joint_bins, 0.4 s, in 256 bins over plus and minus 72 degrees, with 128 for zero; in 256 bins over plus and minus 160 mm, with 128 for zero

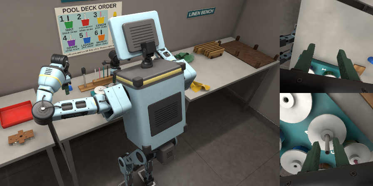R joints 123 11 -101 100 101 -79 36, 417 17 143, 1 0 -100, 78 -63 0, 26. L joints 142 85 -97 124 -73 109 -44, 331 409 265, 0 0 -100, 100 6 0, 46. Torso joints 457. Base. Camera -671 648 1086, 59 -49 -64, -58 -81 9

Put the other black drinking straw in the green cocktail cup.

133 129 134 119 134 119 119 60 128 128 128 128 128 128 128 106 128 128 128 128
